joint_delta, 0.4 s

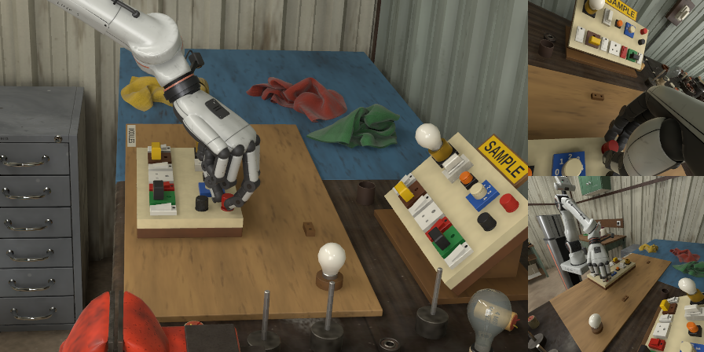R joints 21 3 116 -41 35 42, 571 -244 80, 0 1 -100, 66 -75 0, 10, tips 22 52 176, 34 84 178, 9 81 178, -14 61 80, -31 59 72. Torso joints 329. Base. Camera 56 -1556 755, 37 83 -41, 92 -38 6

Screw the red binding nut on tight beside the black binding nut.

R422572411311787816490t502516495i498490497m499491496r500500500l501500500 B500500500
